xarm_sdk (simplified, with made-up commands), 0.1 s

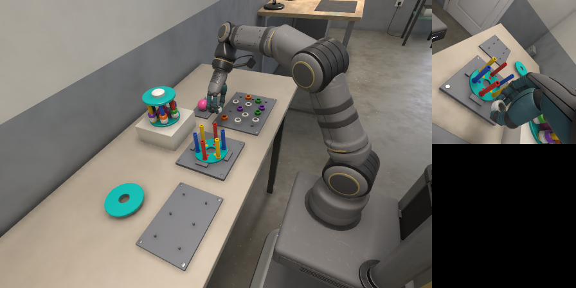R 457 -97 116, 0 0 -100, 14 99 0, 19, tips 13 23 104, 18 54 105, 4 55 105. Base. Camera 163 454 545, 36 -63 -68, -90 -44 -7
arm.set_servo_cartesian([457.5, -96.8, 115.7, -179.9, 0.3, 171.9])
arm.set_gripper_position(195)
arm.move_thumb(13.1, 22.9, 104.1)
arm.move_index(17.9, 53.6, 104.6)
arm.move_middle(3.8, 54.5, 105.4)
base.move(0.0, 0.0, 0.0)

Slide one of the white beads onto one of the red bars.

arm.set_servo_cartesian([449.6, -29.6, 126.5, -179.9, -0.2, 175.9])
arm.set_gripper_position(38)
arm.move_thumb(13.0, 29.6, 102.4)
arm.move_index(17.4, 51.4, 104.4)
arm.move_middle(4.1, 50.6, 104.1)
base.move(0.1, 0.0, 0.0)
